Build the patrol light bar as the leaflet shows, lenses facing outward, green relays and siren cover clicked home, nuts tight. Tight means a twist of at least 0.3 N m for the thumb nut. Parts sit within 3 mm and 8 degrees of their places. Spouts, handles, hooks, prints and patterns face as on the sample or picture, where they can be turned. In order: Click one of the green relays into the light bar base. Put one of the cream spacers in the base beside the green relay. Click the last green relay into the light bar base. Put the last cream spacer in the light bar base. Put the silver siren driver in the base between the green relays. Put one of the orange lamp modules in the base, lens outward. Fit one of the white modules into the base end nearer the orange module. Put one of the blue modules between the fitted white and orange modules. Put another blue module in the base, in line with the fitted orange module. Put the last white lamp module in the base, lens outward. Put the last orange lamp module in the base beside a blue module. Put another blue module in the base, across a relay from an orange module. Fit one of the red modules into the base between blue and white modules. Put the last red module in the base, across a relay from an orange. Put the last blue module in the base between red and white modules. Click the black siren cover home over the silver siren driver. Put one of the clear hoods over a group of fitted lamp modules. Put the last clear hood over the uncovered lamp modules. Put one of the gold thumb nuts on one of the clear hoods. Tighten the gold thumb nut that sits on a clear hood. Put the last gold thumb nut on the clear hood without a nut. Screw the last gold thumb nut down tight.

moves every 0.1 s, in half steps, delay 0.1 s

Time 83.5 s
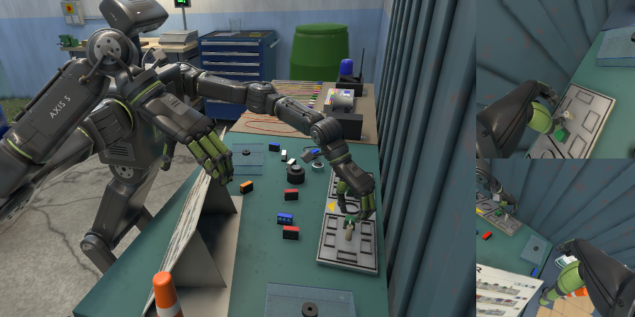C529 R477577372499600501595501469096t515488623i521606624m504606625r487607622l472604602e397574358 L566643420502600499434502575030t515476625i524431625m507431625r490460565l479461559e513590507

L497498522499504498500t500516500i500484500m500484500l500500501
L498500540499508498500e519498546
L501500567500512500500e525498572
L501498586501516502500e525506589
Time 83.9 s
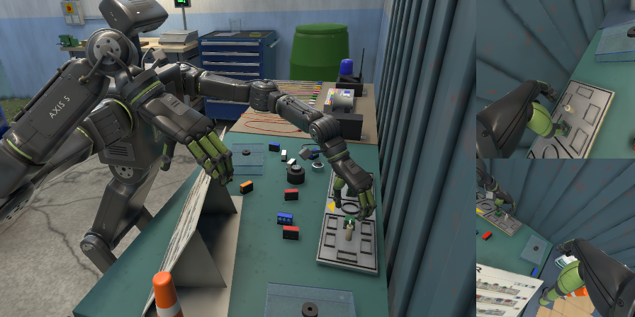C529 R477577371499600501595501469096t515488623i521606624m504606625r487607622l472604602e397573358 L566643428503600498438503579060t515490625i524415625m507416625r490460566l478461560e517590518

L500502599501520502500e521510596
L499502601500520500500e513508599
L500500603500520500500e506506597
L502500602501520502500
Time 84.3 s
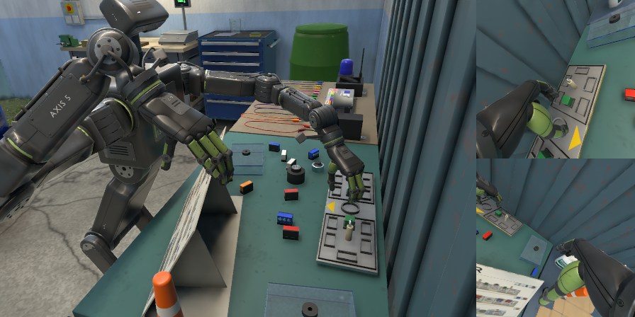C529 R477577372499600501595501469096t515488623i521606624m504606625r487607622l472604602e397574358 L567644450502600498451503587062t515492625i524415625m507415625r490460566l478461560e520592541

L502502602501520502500
L502502602501520502500
L502502602501520502500
L500502603500520500500
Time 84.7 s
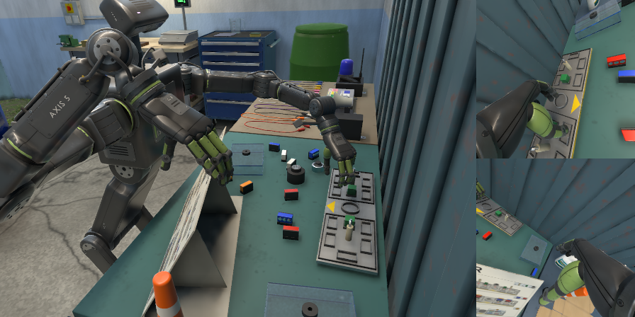C529 R477577372499600501595501469096t515488623i521606624m504606625r487607622l472604602e397574358 L567645472501600499464502593062t515492625i524415625m507415625r490460566l478461560e518594559

L500502603500522500500e481500565
L501502601501522502500
L503502600502520499500
L502504602502520499500
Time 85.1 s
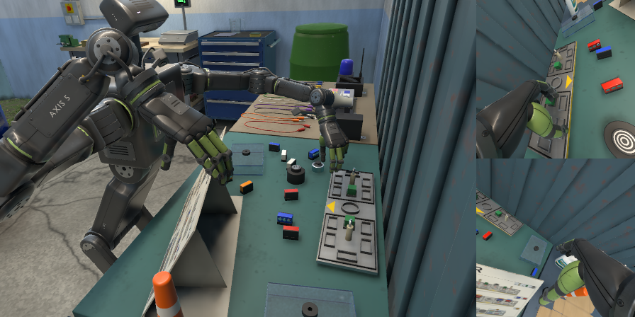C529 R477577372499600501595501469096t515488623i521606624m504606625r487607622l472604602e397574358 L568646494501600499480502598062t515492625i524415625m507415625r490460566l478461560e513595573

L502506602503520501500
L500512597501520502500
L500518584500516500500
L501524569502514499500
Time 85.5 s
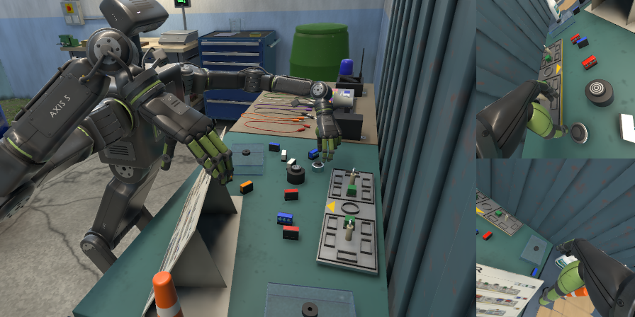C529 R477577372499600501595501469096t515488623i521606624m504606625r487607622l472604602e397574358 L568649515500600499494501600062t515492625i524415625m507415625r490460566l478461560e507597582

L502524544
L498522520500504500500
L498512507
hold
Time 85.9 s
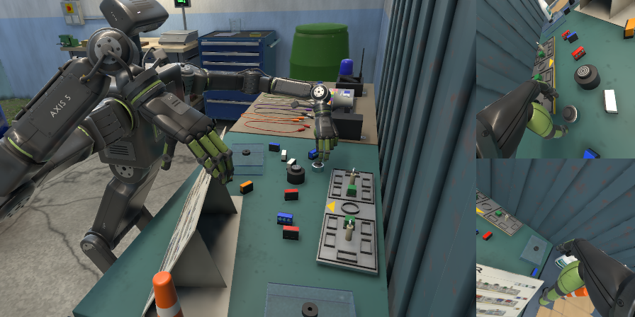C529 R477577372499600501595501469096t515488623i521606624m504606625r487607622l472604602e397574358 L568654522500600499498501600062t515492625i524415625m507415625r490460566l478461560e506598583

hold
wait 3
L497498499
hold
hold
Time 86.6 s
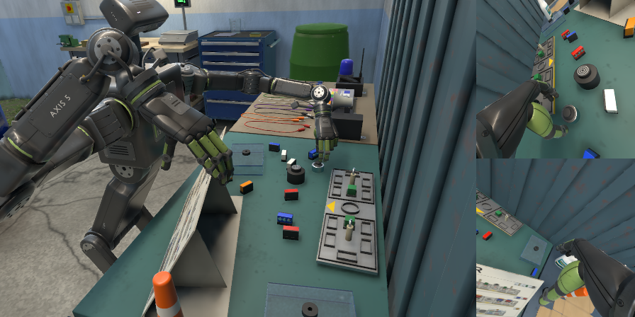C529 R477577372499600501595501469096t515488623i521606624m504606625r487607622l472604602e397574358 L568653521500600499498501600062t515492625i524415625m507415625r490460566l478461560e506598583

hold
L494506502e499496503
L491518505
L491528505
L491536505
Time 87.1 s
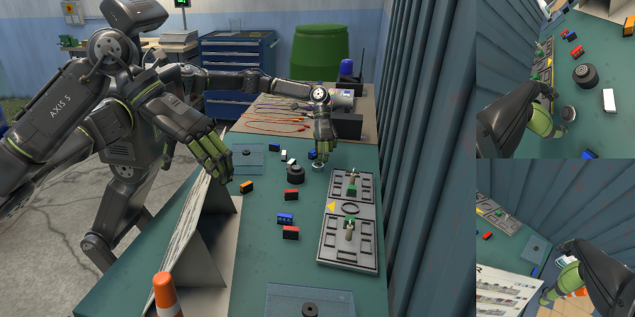C529 R477577372499600501595501469096t515488623i521606624m504606625r487607622l472604602e397574358 L567656522500600500498500600062t515492625i524415625m507415625r490460566l478461560e506599584

L495536504502500499500
L496530501
L498520501500500500500
L498514501
